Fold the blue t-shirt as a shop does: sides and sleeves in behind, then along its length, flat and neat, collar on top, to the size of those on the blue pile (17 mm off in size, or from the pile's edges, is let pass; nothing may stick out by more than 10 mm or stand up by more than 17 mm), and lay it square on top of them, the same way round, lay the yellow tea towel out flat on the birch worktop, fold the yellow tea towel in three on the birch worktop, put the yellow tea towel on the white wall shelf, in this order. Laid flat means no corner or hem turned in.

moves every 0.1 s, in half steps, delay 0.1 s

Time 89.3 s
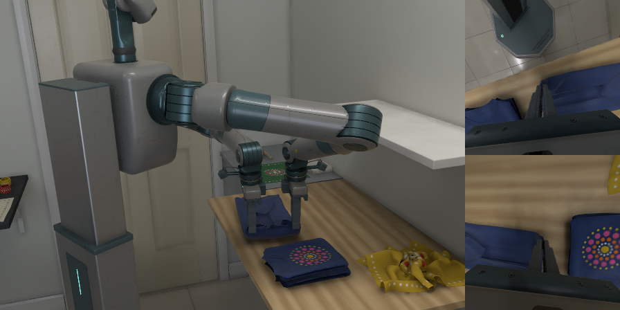C518 R541679614500599511507511401005e568578534 L506679610500599510493490599004e474606681

R492444541 L492444541500500498500
R493444548501500496500 L493444548501500496500
R492446551499500496500 L492444553
R491446557e513476563 L490448555
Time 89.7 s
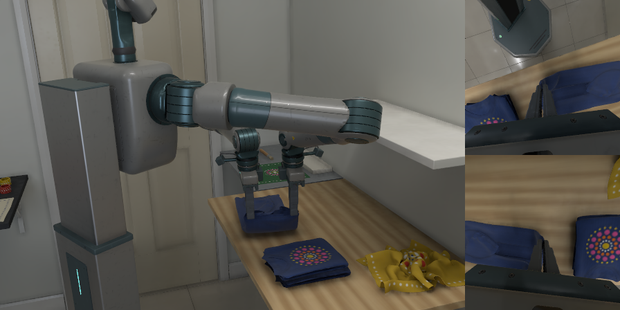C518 R540670620501599511507511401005e569575539 L505670617502599510493490599004e473601689

R489450561496500497500e513476574 L491450559498500498500
R490452565496500497500e512472579 L490452565496500497500
R489452571494500497500 L489452571494500497500
R488452577494500497500 L488454577494502499500
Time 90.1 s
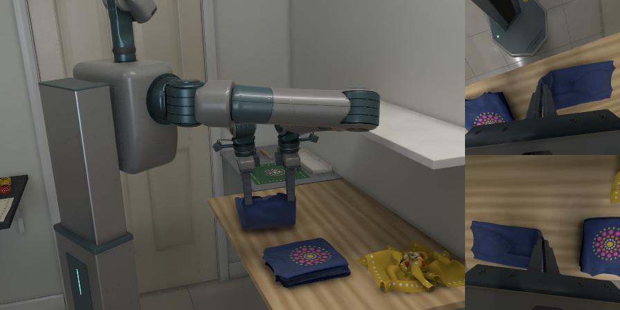C518 R539662631503600509507509401005e572571550 L504662628503600509492491599004e470596699

R489452581494500499500 L489454583494502499500e454464581
R486456585492500499500 L488458585494500499500
R488460589 L488460587494500499500
R485466591492500497500 L488466589492500499500
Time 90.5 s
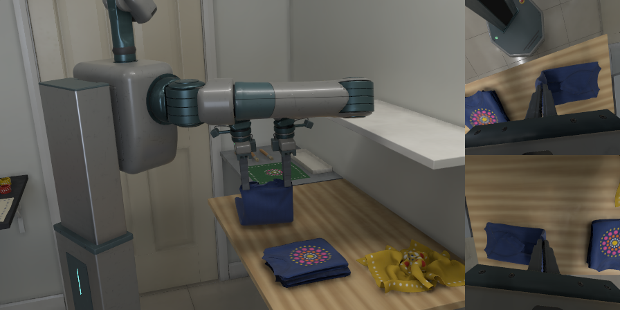C518 R538654645504600505507505400005e573566566 L503655642504600505493495600004e463590712

R488472589492502497500 L487472591492500499500
R488480589492500497500 L488482589492500499500
R488492587492500499500e477494600 L486492587492500499500
R488504585492500499500e474500599 L486506585492500499500
